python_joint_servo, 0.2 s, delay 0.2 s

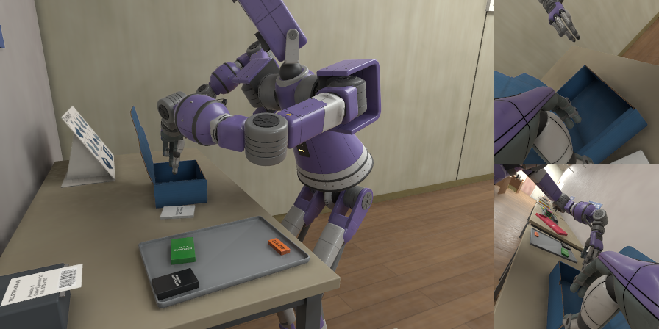R joints 83 142 -91 125 -7 57 65, 197 -382 972, 22 26 -94, 60 72 35, 34, tips 15 22 124, 23 71 125, 6 71 125, -10 40 66. L joints 106 9 -76 91 93 -67 -39, 432 -160 939, 12 -7 -99, 39 92 -2, 54, tips 15 -12 124, 23 -81 126, 6 -81 125, -10 -41 66. Torso joints 386. Base. Camera 832 754 1230, -57 -77 -29, -80 60 -1
right.servo_j([1.445, 2.480, -1.593, 2.189, -0.130, 0.997, 1.140])
right.gripper.move(0.034)
right.move_thumb(0.015, 0.022, 0.124)
right.move_index(0.023, 0.071, 0.125)
right.move_middle(0.006, 0.071, 0.125)
right.move_ring(-0.010, 0.040, 0.066)
left.servo_j([1.845, 0.163, -1.320, 1.584, 1.622, -1.165, -0.686])
left.gripper.move(0.054)
left.move_thumb(0.015, -0.012, 0.124)
left.move_index(0.023, -0.081, 0.126)
left.move_middle(0.006, -0.081, 0.125)
left.move_ring(-0.010, -0.041, 0.066)
torso.move(0.386)
base.move(0.000, 0.000, 0.000)

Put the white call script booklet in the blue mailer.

right.move_middle(0.006, 0.070, 0.125)
left.servo_j([1.830, 0.208, -1.276, 1.482, 1.754, -1.292, -0.886])
left.gripper.move(0.088)
left.move_thumb(0.015, 0.004, 0.124)
left.move_index(0.024, -0.098, 0.125)
left.move_middle(0.006, -0.098, 0.125)
